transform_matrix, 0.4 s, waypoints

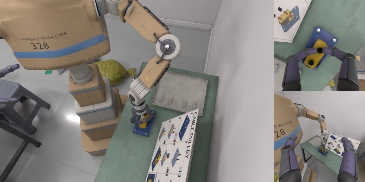R 301 -116 522, -13 99 -7, 99 13 0, 126, tips 0 -74 146, 0 74 147. L 348 292 57, 20 2 -98, 7 -100 -1, 12, tips 0 16 130, 0 -13 130. Base. Camera 735 254 993, -54 4 -84, 20 98 -8
right matrix: -0.011 0.992 -0.128 0.301 0.069 0.128 0.989 -0.116 0.998 0.002 -0.069 0.522; gripper: 0.126; thumb: 0.000 -0.074 0.146; index: 0.000 0.074 0.147
left matrix: 0.977 0.069 0.200 0.348 0.066 -0.998 0.020 0.292 0.201 -0.007 -0.979 0.057; gripper: 0.012; thumb: 0.000 0.016 0.130; index: 0.000 -0.013 0.130
base: 0.000 0.000 0.000

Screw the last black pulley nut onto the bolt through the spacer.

right matrix: -0.011 0.992 -0.128 0.301 0.069 0.128 0.989 -0.116 0.998 0.002 -0.070 0.522
left matrix: 0.984 0.005 0.177 0.348 0.004 -1.000 0.007 0.292 0.177 -0.006 -0.984 0.057; gripper: 0.021; thumb: 0.000 0.020 0.130; index: 0.000 -0.017 0.130
base: 0.001 0.000 0.000
